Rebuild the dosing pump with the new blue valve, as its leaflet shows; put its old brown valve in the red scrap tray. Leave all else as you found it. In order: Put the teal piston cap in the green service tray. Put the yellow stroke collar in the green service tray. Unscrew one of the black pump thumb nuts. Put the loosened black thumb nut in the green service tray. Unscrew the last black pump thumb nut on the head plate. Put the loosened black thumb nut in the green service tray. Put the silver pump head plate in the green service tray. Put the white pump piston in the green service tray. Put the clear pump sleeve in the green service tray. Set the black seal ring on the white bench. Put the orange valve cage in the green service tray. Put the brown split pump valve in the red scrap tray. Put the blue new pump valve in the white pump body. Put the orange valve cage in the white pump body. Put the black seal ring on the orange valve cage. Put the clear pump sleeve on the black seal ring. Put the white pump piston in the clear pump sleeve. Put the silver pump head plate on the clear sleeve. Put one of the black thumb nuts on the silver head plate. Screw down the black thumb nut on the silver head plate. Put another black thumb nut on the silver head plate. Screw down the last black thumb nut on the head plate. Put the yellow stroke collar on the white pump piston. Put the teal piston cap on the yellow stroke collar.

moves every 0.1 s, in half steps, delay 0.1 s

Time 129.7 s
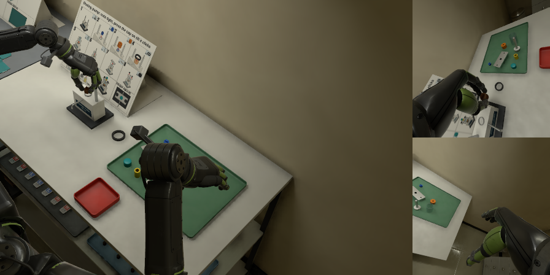C547 R518697391501600500576500565096t515488623i521606624m504606625r487607622l472604602e502701321 L432751519499600500400499505013t515469624i524441625m506440625r490458556l478458551e335716509

L524536399500522498500t501494499i499504499e519504504
L524536401500522498500
L525538403500522500500t501493498
L525542403498522500500
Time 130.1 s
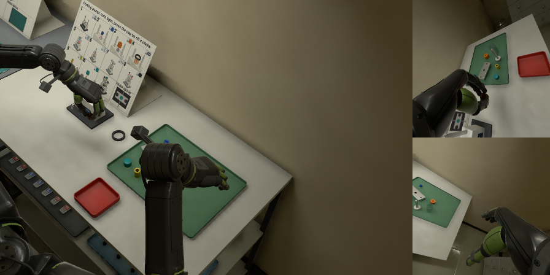C547 R518697390501600500576500565096t515488623i521606624m504606625r487607622l472604602e502701321 L438759498500600501403500522013t515469624i523441625m506440625r490457556l478458551e340718510

L523544405498522500500
L523546405500522500500
L523546405500522498500
L521548407500522498500
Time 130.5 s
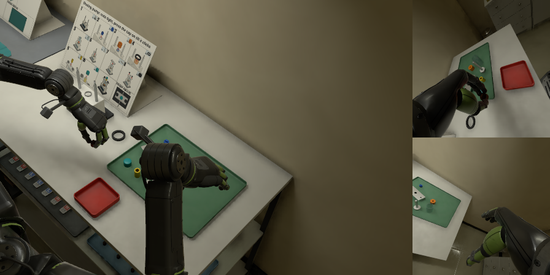C547 R518697391501600500576500565096t515488623i521606624m504606625r487607622l472604602e502701321 L443770476499600500408499538013t515469624i523441625m506440625r490457556l478458551e351724511

L521550409500522500500
L521552411500522500500e566530494
L520552418500520498500
L513548444500516500500t501492498i500505498
